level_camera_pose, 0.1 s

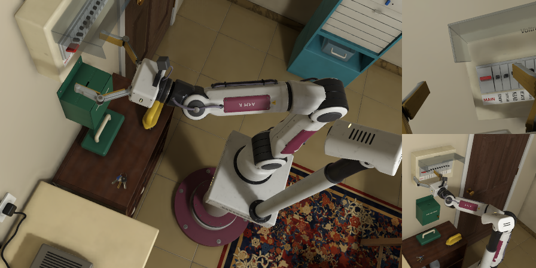R -127 768 483, -96 -14 25, 26 0 97, 144. Camera 2224, 17 91 37, 98 -18 0
R468692371404486525526500597144

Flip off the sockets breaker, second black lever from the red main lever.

R461692372404486525525500597144
